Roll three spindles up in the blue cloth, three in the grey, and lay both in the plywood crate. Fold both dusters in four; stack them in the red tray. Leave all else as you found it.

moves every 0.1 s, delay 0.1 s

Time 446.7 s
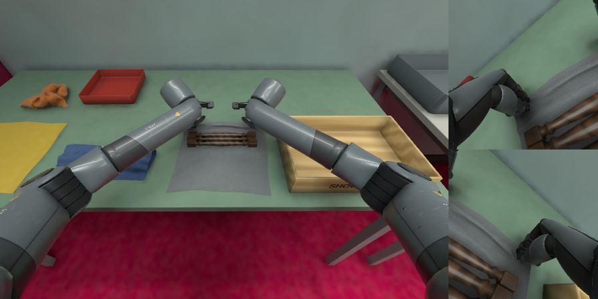C549 R526629396500600500500500600000t516540624i524548624m506550625r487547621e579584298 L472629397500600501500501400000t516461624i524448625m506449625r487452621e422587296 E500549

hold
R501505499 L498505498
R501505499
L499506499
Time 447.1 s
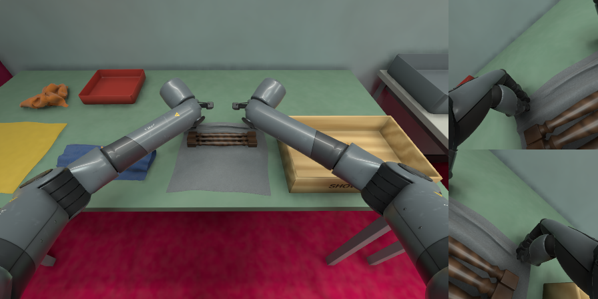C549 R526629396500600500500500600000t516540624i524548624m506550625r487547621e579584298 L472629396500600501500501400000t516461624i524448625m506449625r487452621e421587296 E500549

R501505499 L499506499
R501505499 L499505499
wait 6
R501504499 L500504500
R501501499 L500501500
R501499499 L500499499
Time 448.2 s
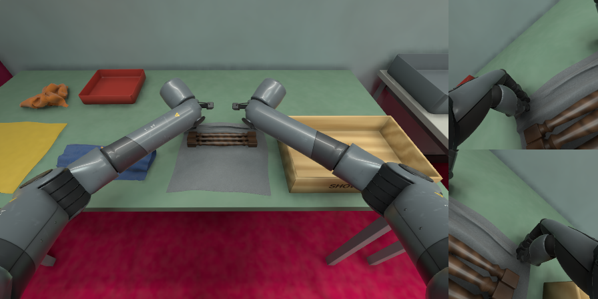C549 R526629395500600500500500600000t516540624i524548624m506550625r487547621e580585297 L472629396500600501500501400000t516461625i524448625m506449625r487452621e421587296 E500549

R500496500 L501496499
R499493499 L501493498
R499492498 L500492498
L500495498
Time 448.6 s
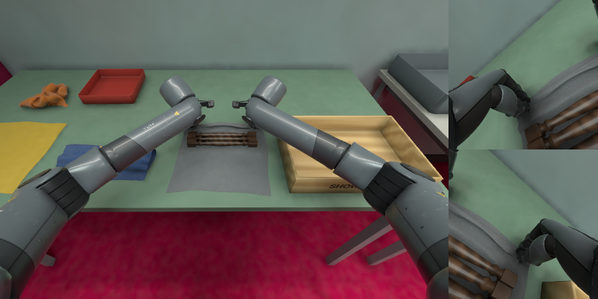C549 R526627395500600499500501600000t515540624i524549624m506549625r487547621e580584297 L473627395500600500500500400000t516461625i524448625m506450625r487452621e421587296 E500549

R500499499
hold
hold
hold
L500500500
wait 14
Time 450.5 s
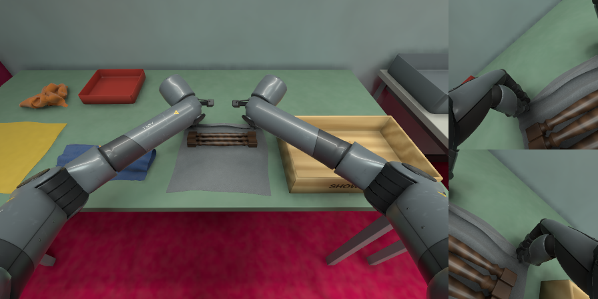C549 R526626394500600499500501600000t515541624i524549624m506550625r487547621e580584297 L473627395500600500500500400000t516461625i524449625m506450625r487452621e420587296 E500549

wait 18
R500499499 L500499499
R500498498501500500500 L500498499501500500500
R500497497502500500500 L500497497
R500496495502499500500 L500495496502500500500
R500495494503499500500 L500494495503500500500
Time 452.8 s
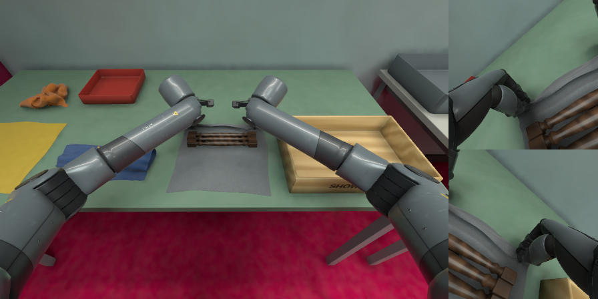C549 R526626393500600501500499600000t515541624i524549624m506550625r487547621e581584296 L473626394500600502500502400000t516461625i524449625m506450625r487452621e420587295 E500549

R500495493504500500500 L500494494503500500500
R500496493504500500500 L500494493503500500500
R500496493504500500500 L500494493504500500500
R499495493504500500500 L500494493504500501500
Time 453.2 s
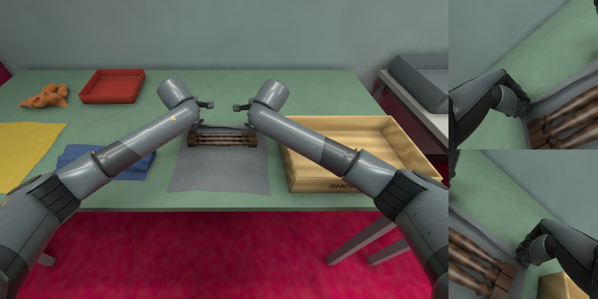C549 R526623391500600507499493600000t515541624i524549624m506550625r487547621e585586294 L473623392500600507500507400000t515462625i524449625m506450625r487452621e417588293 E500549

R500496493504500500500 L500494493504500500500
R500496494505500500500 L500495493504500500500
R500497493505500500500 L499496492505500500500
R500498493505500500500 L500497492506500500500
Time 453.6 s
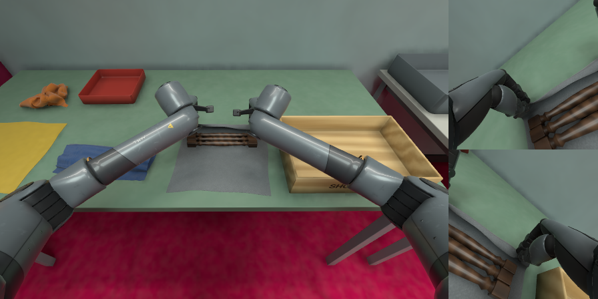C549 R526622388500599514499486599000t515541624i524549624m506550625r487547621e588587291 L473621389500599513500513401000t515462625i524449625m506450625r487452621e414590290 E500549

R500498493505500500500 L500497492506500500500
R500498493505500500500 L500497492505500500500
R500498494505500501500 L500498493504500500500
R500499495503500500500 L500499495503500500500
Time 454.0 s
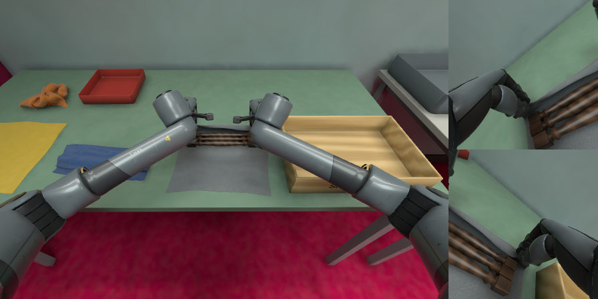C549 R526621385500598522499478598000t515541624i524549624m506550625r487547621e590589288 L473619386500598522500522402000t515462625i524449625m506450625r487452621e411592286 E500549

R500500498502500500500 L500500497
L500500499501500500500
hold
hold
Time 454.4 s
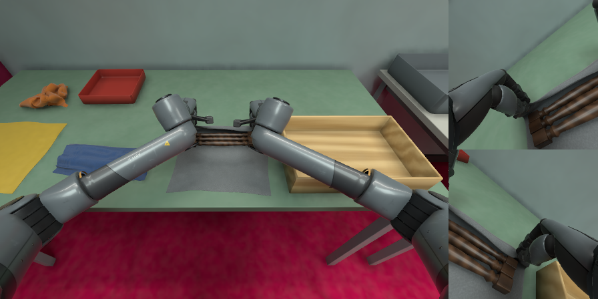C549 R526621385500597524499476597000t515541624i524549624m506550625r487547621e592591286 L473619385500597524500524403000t515462625i524449625m506450625r487452621e410593285 E500549

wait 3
L499499500
hold
R500499499
hold
hold
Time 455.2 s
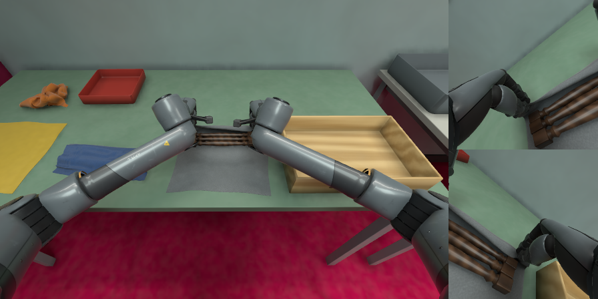C549 R526620385500597524499476597000t515541624i524549624m506550625r487547621e592591286 L473619385500597524500524403000t515462625i524449625m506450625r487452621e409593285 E500549

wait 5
L500500499
R500500499501500500500 L500500498501500500500
R500500497502500500500 L500501497502500500500
R500500496503500500500 L500501496503500500500
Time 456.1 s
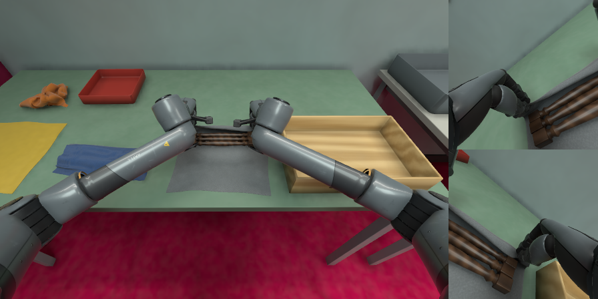C549 R526620384500597525499475597000t515541624i524549624m506550625r487547621e592591286 L473619384500597525500525403000t515462625i524449625m506450625r487452621e409593284 E500549

R501500495504500500500 L500501494503500500500
R500500494504500500500e505501495 L500501494503500500500e495501495
R500501494504500500500 L500500494504500500500e495501494
R500500495504501500500 L500501494504500500500e496503493
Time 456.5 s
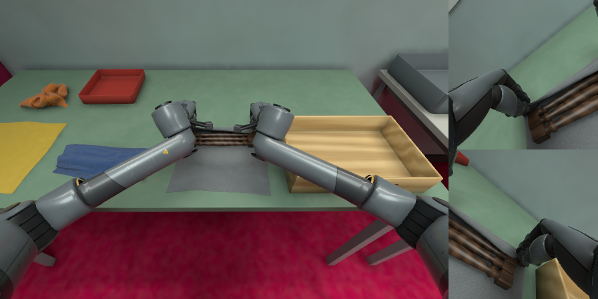C549 R526621382500596530499470596000t515541624i524549624m506550626r487547621e594592284 L473619382500596529500529404000t515462625i524449625m506450625r487452621e408594282 E500549

R500501495504501500500 L500502494504500500500
R500501495504500500500 L500502495504500500500
R501501495504500500500 L500502495504500500500
R500502495504500500500 L500502494504500500500
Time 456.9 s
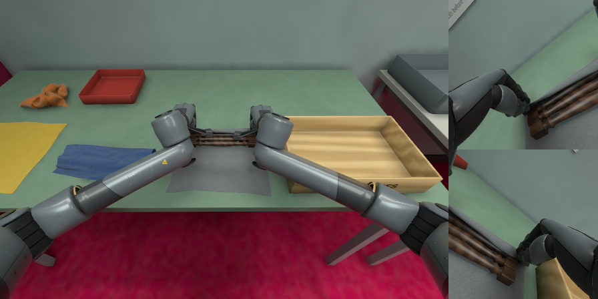C549 R526621380500593535500465593000t515541624i524549624m506550626r487547621e595593281 L473620380500594535500535406000t515462625i524449625m506450625r487452621e406596279 E500549

R500502494504500500500 L500503494504500500500
R500502494504500500500 L500503495504500500500
R500502495504500500500 L500503495504500500500
R500502495504500500500 L500504495504500500500
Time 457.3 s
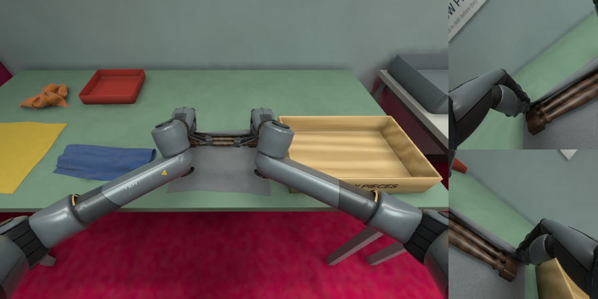C549 R526622378500591541500459591000t515541624i524549624m506550625r487547621e596595278 L473621378500591541500541409000t515462625i524449625m506450625r487452621e405598276 E500549

R500502494504500500500i499493497 L500503495504500500500
R500503494504500500500 L500503495504500500500
R500502495504500500500 L500503495504500500500
R500502496503500500500 L500502496504500500500
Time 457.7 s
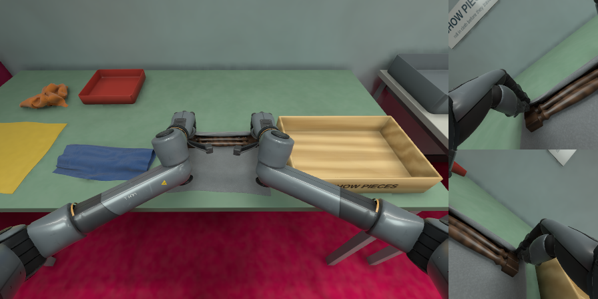C549 R526622376500588547500453588000t515541624i524549624m506549625r487547621e597597275 L473622376500589546500546411000t515462625i524449625m506450625r487452621e405600272 E500549

R500501497
R500501499501500500500 L500501499501500500500
hold
hold
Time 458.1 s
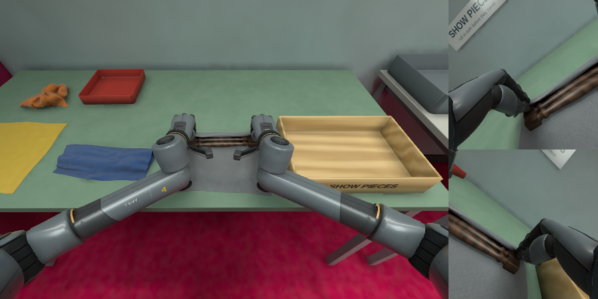C549 R526623375500587550500450587000t515541624i524549624m506549625r487547621e597598273 L473623375500587550500550413000t515462625i524449625m506450625r487452621e404601271 E500549

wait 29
R500499499
hold
R500500498
R500500497
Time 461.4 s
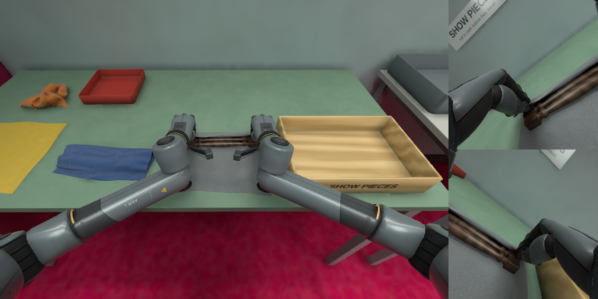C549 R526623375500587550500450587000t515541624i524549624m506549625r487547621e597598273 L473623375500587550500550413000t515462625i524449625m506450625r487452621e404601270 E500549

R500500497
R500499496 L499499499500499500500
R500499496
R500499497 L500500500
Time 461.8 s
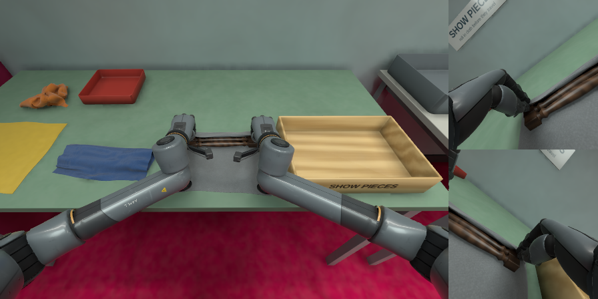C549 R526623373500587550500450587000t515541624i524549624m506549625r487547621e598599272 L473623375500587550501550413000t515462625i524449625m506450625r487452621e404601270 E500549

R499500498
R499500498
hold
Rt502501500i500502500m500502499r500504500
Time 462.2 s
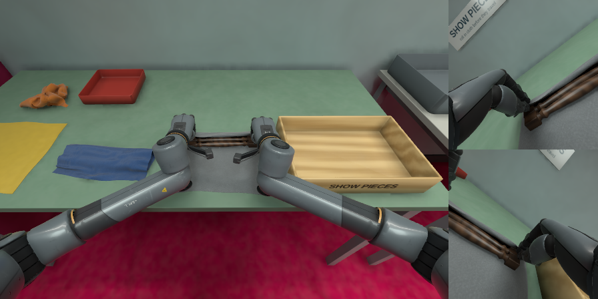C549 R526623372500587550500450587000t515541624i524549624m506549625r487547621e598599272 L473623375500587550501550413000t515462625i524449625m506450625r487452621e404602270 E500549

Rt501500500
Rt501501499
Rt501502499
R500500500501500501500t501504499i500498500m500499500
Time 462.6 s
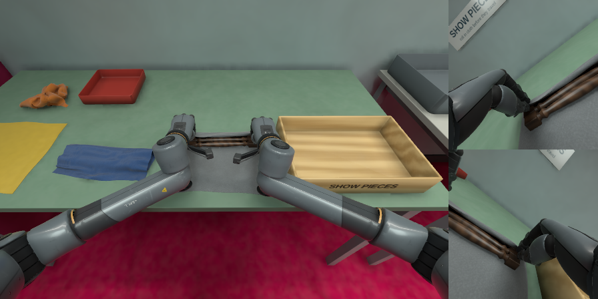C549 R526623372500587550500450587000t516541624i524552625m506551625r487551621e598599272 L473623375500587550501550413000t515462625i524449625m506450625r487452621e404602270 E500549

Rt501504499i500498499
R501500500499500500500t501502499i500499499m500501500r500502500 Lt503488496i499507498m500502499r500498500
R500499499497499500500t501493500i501507500m500507500r499509500 L500499499498500500500t502498498i500495501m500494500r499492500
R500498499495500500500t500485500i501515500m500513500r499512500 L500498499495500500500t502510499i501486500m500484500r498479502
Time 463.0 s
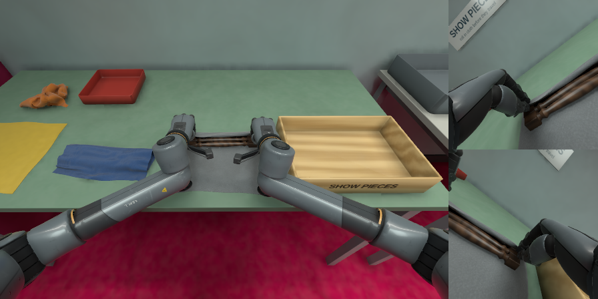C549 R526623372500587550500450587000t516542623i524552625m506552625r487551621e598599272 L473623375500587550501550413000t515462625i524449625m506450625r487452621e404602270 E500549

R501497499492500500500t500483500i501515501m500513499r499515500e502491509 L499497499491500500500t501514500i501487499m500487500r499485500
R501497500488500500500t500488500i501511500m500511500r499509500 L499497499488501500500t500514500i501485499m500488500r499492499e498489512
R501497500486500500500r499506500 L500497499486501500500t500507500i501492500r499495499
R501496501485500500500 L500497500485500500500
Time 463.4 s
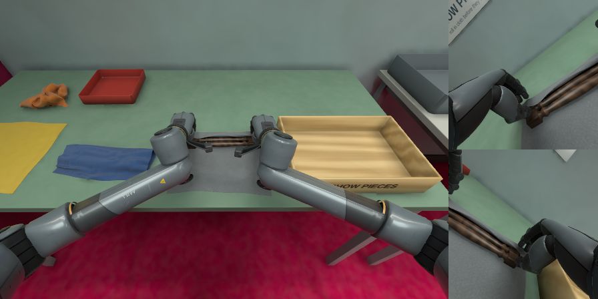C549 R527622372499592539500461592024t516526623i525568625m506566624r486567621e598596275 L472622374500592539500539408022t517473624i525435625m506435625r486435621e404599274 E500549

R501496502485500500500t501500500 L500497501485500500500
R500496503486500500500 L500496502486501500500
R500497505488500500500 L501497502488501500500
R500497506491500500500 L500498503491500500500
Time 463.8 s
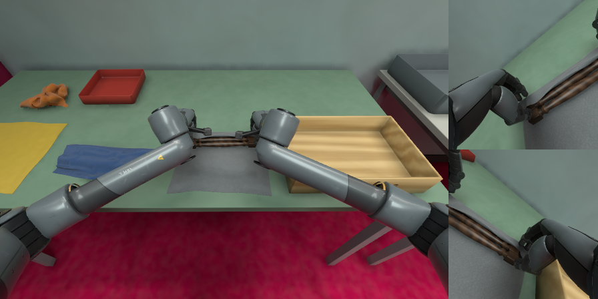C549 R527621372499598518500482598028t517524623i526569625m506569625r485569621e597592281 L472621374500598518500518402028t517476624i526431625m506431625r485431621e406595280 E500549

R500498506493499499500 L500499504493500500500
R499499506495499500500 L500499504495500500500
R500500506497500500500 L500499503497500500500
R500500504498500500500 L500500502498500500500
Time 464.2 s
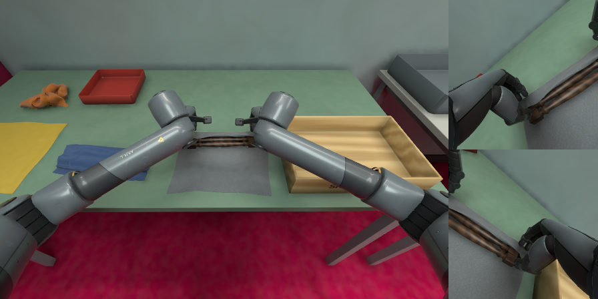C549 R527621374499600506499494600028t517525623i526569625m506569625r485569621e594589286 L472621375500600506500506400028t517476624i526431625m506431625r485431621e408592284 E500549

R500500502 L500500502
R500499502 L500500501499500500500
hold
R500500500
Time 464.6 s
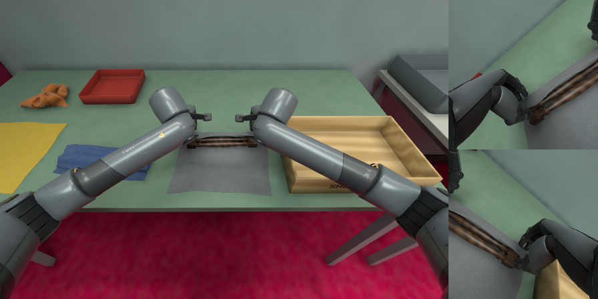C549 R527621375499600504499496600028t517525623i526569625m506569625r485569621e593588287 L472621376500600504500504400028t517476624i526431625m506431625r485431621e409592285 E500549

hold
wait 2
R500500501499501500500 L500500501
R499500502498501500500 L500500502499500500500
R498500502497500500500 L501500502498500500500
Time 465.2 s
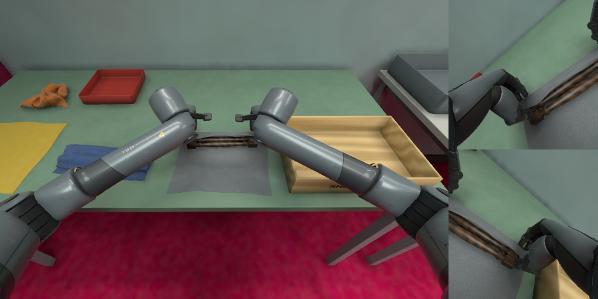C549 R527621376499600504500496600028t517525623i526569625m506569625r485569621e593588287 L472621376500600504500504400028t517476624i526431625m506431625r485431621e409592285 E500549

R498501503497500499500 L501500502497499500500
R499501503497500499500 L501501503496499500500
R499501502497500499500 L501501503497500500500
R499502502497500500500 L501502501497500500500
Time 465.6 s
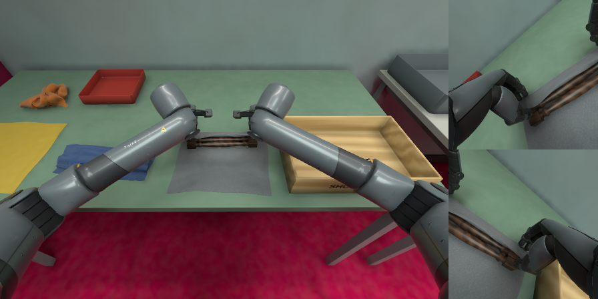C549 R526621377500600499500501600028t517525623i526569625m506569625r485569621e591588289 L473621377500600499501499400028t517476624i526431625m506431625r485431621e411591287 E500549

R499502501497500500500 L500502500
R499503499 L500502499499500500500
R499502498499500500500 L500502498499500500500
R500502497 L500502497
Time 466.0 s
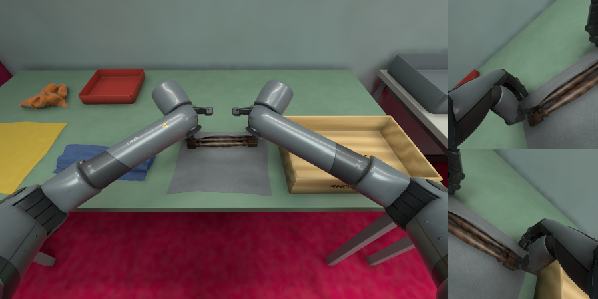C549 R526622377500600495500505600028t517525623i526569625m506569625r485569621e589587290 L473622377500600496501496400028t517476624i526431625m506431625r485431621e412591288 E500549

R501501497 L500501496
R501501496 L500501496
R500501496 L500501496499500500500e497498500
R500501496 L500501496
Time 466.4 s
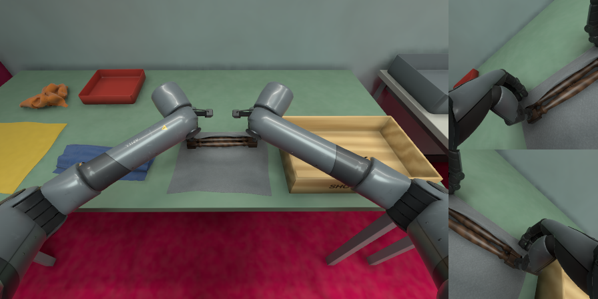C549 R526623375500600495500505600028t517525623i526569625m506569625r485569621e590588290 L473623376500600496501496400028t517476624i526431625m506431625r485431621e411591287 E500549

R500500495 L500500496
R500499495 L500500495
R500500496 L500499495
R500500496 L500499496
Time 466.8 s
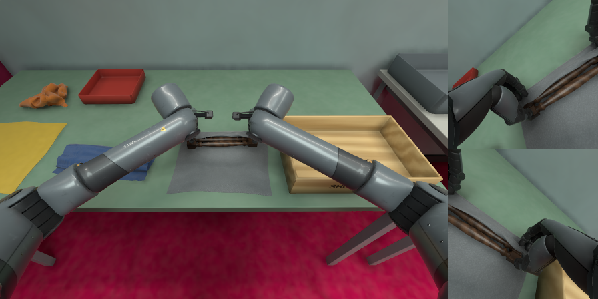C549 R526623373500600495500505600028t517525623i526569625m506569625r485569621e591588289 L473623374500600495501495400028t517476624i526431625m506431625r485431621e410591287 E500549

R500500496 L500500496
R500500496 L500500496
R500500495 L500500495
R500500495e503497500 L500500495
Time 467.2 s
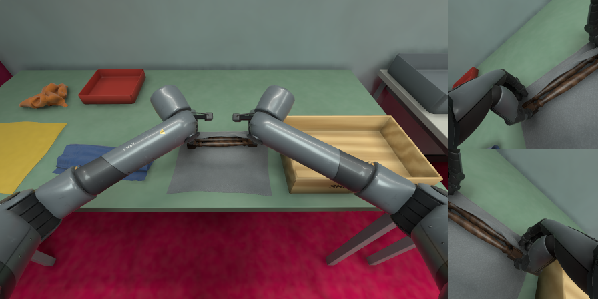C549 R526623372500600495500505600028t517525623i526569625m506569625r485569621e591589288 L473623372500600495501495400028t517476624i526431625m506431625r485431621e409591286 E500549

R500500496 L500500496
R500500496 L500500496
R500501495 L500500496
R500500496 L500500495
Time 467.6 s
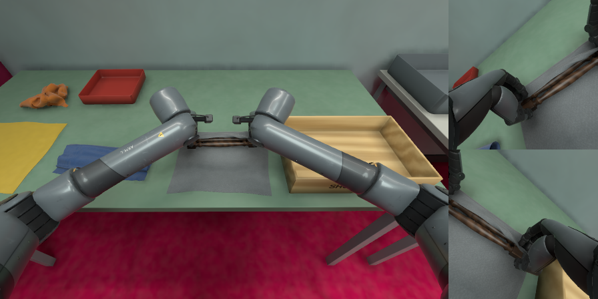C549 R526623370500600495500505600028t517525623i526569625m506569625r485569621e593588287 L473623370500600495501495400028t517476624i526431625m506431625r485431621e408592285 E500549

R500499496 L500500495
R500499496 L500500496
R500500496 L500499496
R500500496 L500499496
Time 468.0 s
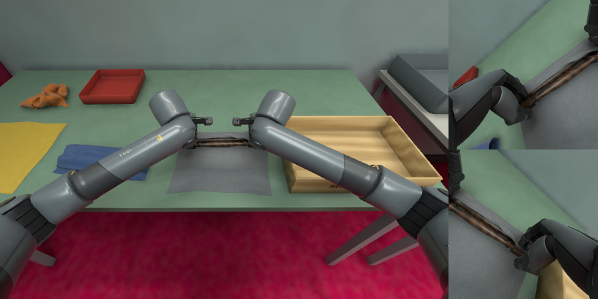C549 R526623368500600495500505600028t517525623i526569625m506569625r485569621e593589286 L473623368500600495501495400028t517476624i526431625m506431625r485431621e408592284 E500549

R500500495 L500500496
R500500495 L500500495
R500500495 L500500495
R500500496 L500500496
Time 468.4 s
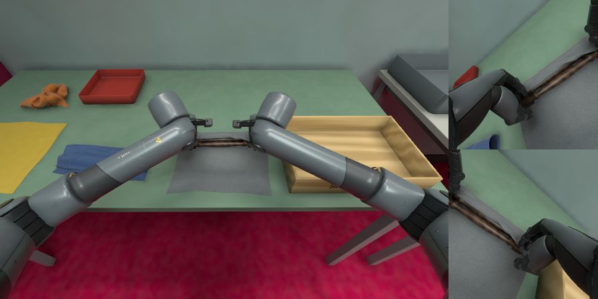C549 R526623366500600495500505600028t517525623i526570625m506569625r485569621e594589286 L473623366500600495501495400028t517476624i526431625m506431625r485431621e407593283 E500549

R500500496 L499500496
R500500496 L500500496
R500499495 L500500495
R500499495 L500500495
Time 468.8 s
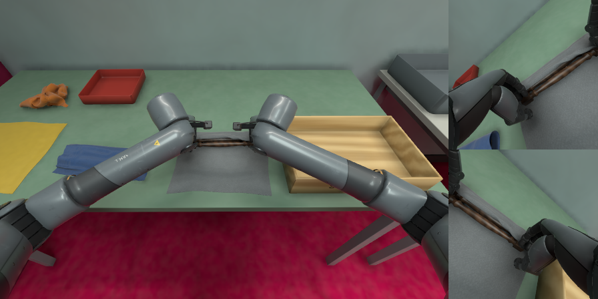C549 R526623364500600495500505600028t517525623i526570625m506569625r485569621e595589285 L473623364500600495501495400028t517476624i526431625m506431625r485431621e406593282 E500549

R500500496 L500500496500500501500
R500501496 L500500496
R500500496 L500500496
R500500496 L500500496
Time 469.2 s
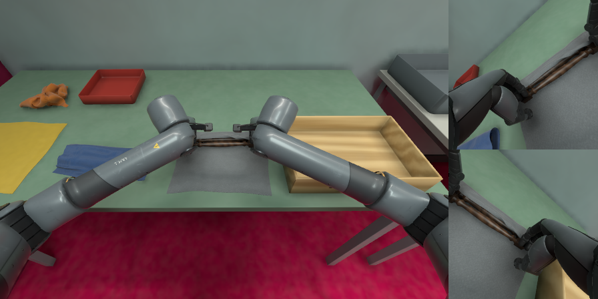C549 R526623363500600495500505600028t517525623i526570625m506569625r485569621e596590284 L473623362499600495501495400028t517476624i526431625m506431625r485431621e406593281 E500549

R500500497 L500499497
R500500498 L500499498
L500500499
hold
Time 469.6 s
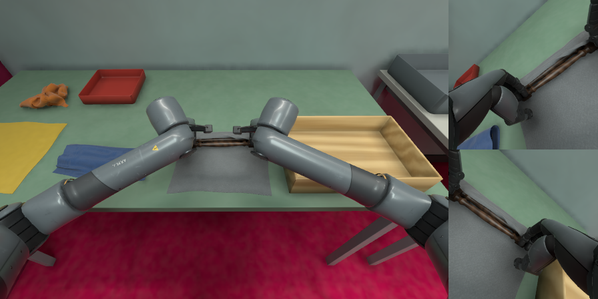C549 R526623361500600495500505600028t517525623i526570625m506569625r485569621e596590283 L473623361499600495501495400028t517476624i526431625m506431625r485431621e405594281 E500549

hold
hold
R500498500 L499496500
R501496500 L497492500
R501494501 L493487499
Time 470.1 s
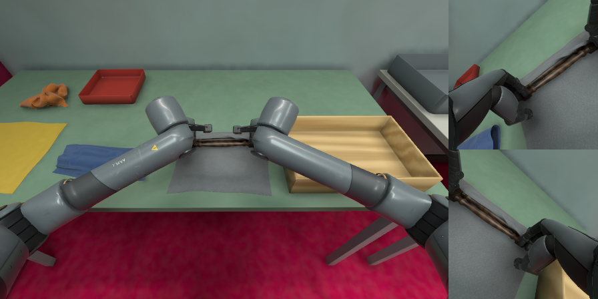C549 R526623361500600495500505600028t517525623i526570625m506569625r485569621e596590283 L472622361499600495501495400028t517476624i526431625m506431625r485431621e405594281 E500549

R502493502 L488484498
R502494503 L481485497501500500500
R502496503499500500500 L475487495e481491488
R502498504 L471490494e478490485
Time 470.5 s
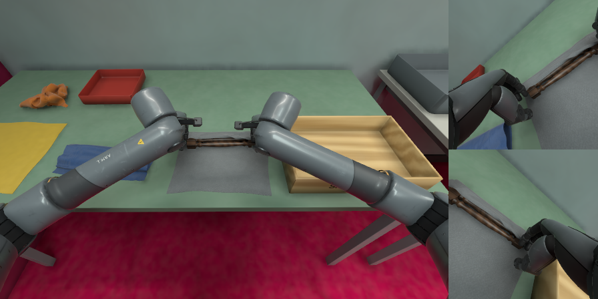C549 R526620362500600495500505600028t517525623i526570625m506569625r485569621e596589284 L466616360500600496501496400028t517476624i526431625m506431625r485431621e401592279 E500549

R501499505 L468493493501500500500
R501500505 L467495492501501500500
R502499505 L468495493
R502499506 L467495493501500500500
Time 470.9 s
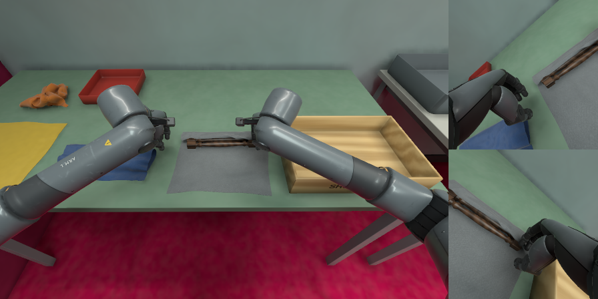C549 R527620364500600494500506600028t517525623i526570625m506569625r485569621e596588285 L452613357500600497500497400028t517476624i526431625m506431625r485431621e392588271 E500549

R502500506 L467495493
R502500505 L467495492501500500500
R501500505 L467494493
R501500505 L467494493501500500500
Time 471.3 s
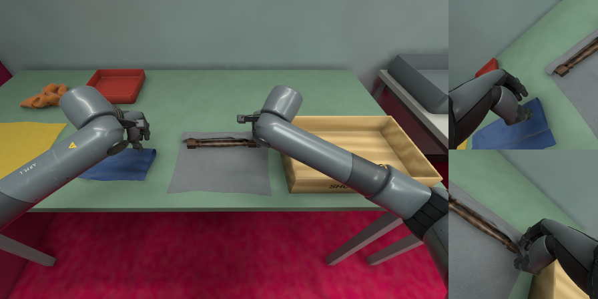C549 R528620367500600494500506600028t517525623i526570625m506569625r485569621e595588286 L437611354500600499500499400028t517476624i526431625m506431625r485431621e384584260 E500549

R502500505 L468495493
R502500505 L471496493
R501500504 L475496494501500500500e491487482
R501500503 L483497496
